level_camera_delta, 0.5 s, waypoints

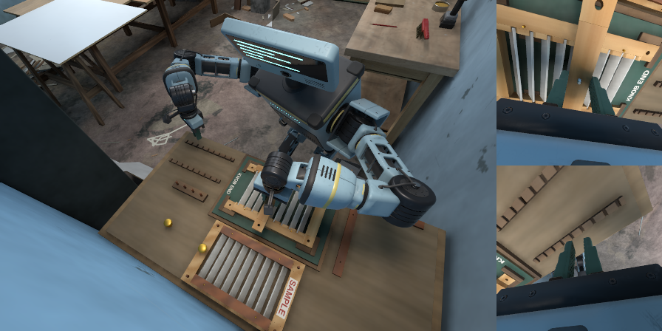R -259 696 627, 0 100 0, -63 0 78, 16. L 35 689 316, -5 100 5, -88 -6 46, 34. Base. Camera 1675, -5 83 55, 100 6 0

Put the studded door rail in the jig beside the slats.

R500500500 L405528594502501502467 B500500500
